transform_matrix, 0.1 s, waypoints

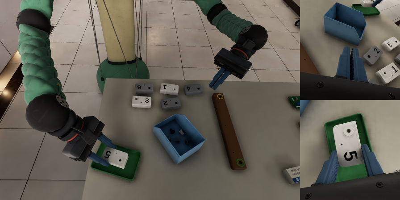R 1092 -26 51, 25 53 -81, 90 -43 0, 41. L 923 340 130, 54 -70 -47, -79 -61 0, 3. Camera 1284 54 569, -59 11 -80, 13 99 4
right matrix: 0.348 0.905 0.246 1.092 0.736 -0.426 0.526 -0.026 0.581 -0.002 -0.814 0.051; gripper: 0.041
left matrix: 0.291 -0.790 0.539 0.923 -0.370 -0.613 -0.698 0.340 0.882 0.004 -0.471 0.130; gripper: 0.003

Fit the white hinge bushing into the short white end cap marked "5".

right matrix: 0.341 0.908 0.245 1.091 0.738 -0.420 0.528 -0.026 0.582 0.001 -0.813 0.037; gripper: 0.031
left matrix: 0.287 -0.787 0.545 0.923 -0.375 -0.616 -0.692 0.339 0.881 -0.005 -0.472 0.131; gripper: 0.007
